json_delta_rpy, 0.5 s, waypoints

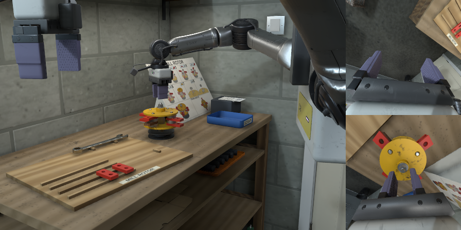R 550 -449 164, 0 0 -100, 64 -77 0, 32. L 516 347 352, 0 0 -100, 0 -100 0, 94. Base. Camera 214 846 404, 21 -95 -23, -98 -21 -1

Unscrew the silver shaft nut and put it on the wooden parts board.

{"right": {"position": {"x": -0.4, "y": 0.6, "z": -32.1}, "rotation": {"roll": -0.6, "pitch": 0.4, "yaw": 0.0}, "grip": 0.00}}
